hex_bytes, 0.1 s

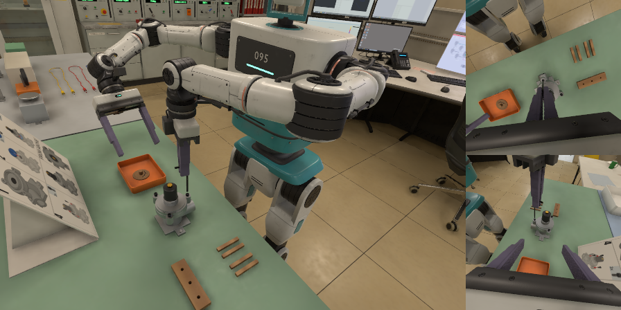R -244 436 645, 48 70 -52, -74 0 -68, 100. L -96 438 548, 0 100 0, 39 0 -92, 4. Base. Camera 612, 5 57 82, 100 -8 0

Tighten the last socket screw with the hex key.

80080080080080080037D7FC7FA7C27FF7FC569FFF800800800
